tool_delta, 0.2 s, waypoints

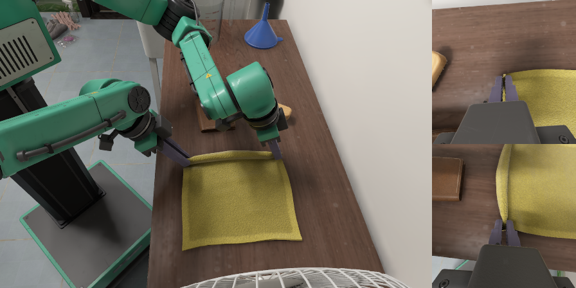R -50 538 353, 53 85 6, 11 0 -99, 7. L 165 539 378, 40 91 4, 10 0 -99, 4. Camera 566, 3 80 59, 100 -4 0

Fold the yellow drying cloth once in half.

R513524478500499500498 L511524476500500500499
